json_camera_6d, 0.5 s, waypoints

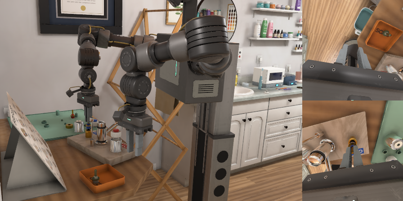R -290 87 1387, -3 97 25, -71 -20 68, 7. L -53 157 951, -3 97 24, -71 -19 68, 28. Base. Camera 550, 3 -97 -24
{"right": {"position": [-0.290, 0.087, 1.387], "rotation": [-0.704, 0.152, -0.694, -0.709, -0.197, 0.677], "gripper": 0.007}, "left": {"position": [-0.053, 0.157, 0.951], "rotation": [-0.706, 0.150, -0.692, -0.707, -0.195, 0.680], "gripper": 0.028}, "base": [0.000, 0.000, 0.000]}

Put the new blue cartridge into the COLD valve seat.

{"right": {"position": [-0.290, 0.096, 1.389], "rotation": [-0.704, 0.152, -0.694, -0.709, -0.197, 0.677], "gripper": 0.000}, "left": {"position": [-0.053, 0.157, 0.951], "rotation": [-0.706, 0.150, -0.692, -0.707, -0.196, 0.679], "gripper": 0.028}, "base": [0.000, 0.000, 0.000]}
